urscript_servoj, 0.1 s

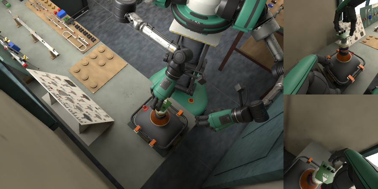R joints 110 16 -94 87 67 -89 89, 556 13 327, 0 0 -100, 95 -31 0, 62, tips 15 8 125, 24 85 126, 6 85 125, -10 40 66, -21 39 59. L joints 56 54 -37 92 100 -76 -4, 511 197 267, -30 -37 -88, -78 62 0, 62, tips 15 -8 124, 24 -85 126, 6 -85 125, -10 -41 66, -21 -39 60. Torso joints 269. Base. Camera 932 95 1152, -40 -19 -90, -42 91 0
servoj([1.9261, 0.2728, -1.6474, 1.5246, 1.1726, -1.5608, 1.5560]) # right
rq_move(90) # right
set_thumb([0.015, 0.008, 0.125]) # right
set_index([0.024, 0.085, 0.126]) # right
set_middle([0.006, 0.085, 0.125]) # right
set_ring([-0.010, 0.040, 0.066]) # right
set_little([-0.021, 0.039, 0.059]) # right
servoj([0.9731, 0.9478, -0.6534, 1.6087, 1.7458, -1.3205, -0.0649]) # left
rq_move(91) # left
set_thumb([0.015, -0.008, 0.124]) # left
set_index([0.024, -0.085, 0.126]) # left
set_middle([0.006, -0.085, 0.125]) # left
set_ring([-0.010, -0.041, 0.066]) # left
set_little([-0.021, -0.039, 0.060]) # left
set_torso([0.269])
set_base([0.000, 0.000, 0.0000])

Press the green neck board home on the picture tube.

servoj([1.9270, 0.2699, -1.6492, 1.5214, 1.1716, -1.5626, 1.5545]) # right
rq_move(91) # right
set_thumb([0.014, 0.008, 0.125]) # right
set_index([0.024, 0.086, 0.126]) # right
set_middle([0.006, 0.086, 0.125]) # right
set_index([0.023, -0.086, 0.126]) # left
set_little([-0.021, -0.039, 0.059]) # left
